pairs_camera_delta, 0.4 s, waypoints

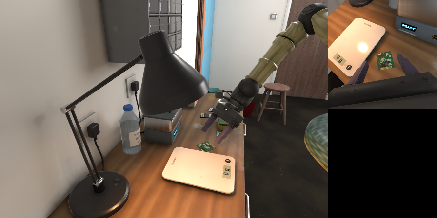R 184 98 774, -61 79 6, -41 -38 83, 79. Camera 471, -2 -91 -42

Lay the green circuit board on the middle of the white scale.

position x=-18 y=+33 z=+11 rotation rx=-0.4 ry=-0.4 rz=-0.5
